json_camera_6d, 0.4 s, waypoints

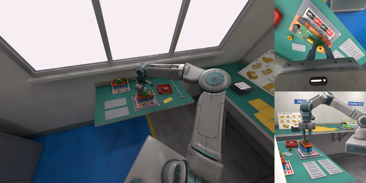R 29 9 743, -2 65 76, -50 66 -57, 31. Base. Head 32 50. Camera 694, 0 -65 -76
{"arm": {"position": [0.029, 0.009, 0.743], "rotation": [0.867, 0.390, -0.312, -0.499, 0.657, -0.566], "gripper": 0.031}, "base": [0.000, 0.000, 0.000], "head": [0.562, 0.869]}

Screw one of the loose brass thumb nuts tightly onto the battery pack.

{"arm": {"position": [0.028, 0.008, 0.743], "rotation": [0.924, -0.281, 0.258, 0.381, 0.710, -0.592], "gripper": 0.031}, "base": [0.000, 0.000, 0.000], "head": [0.561, 0.869]}
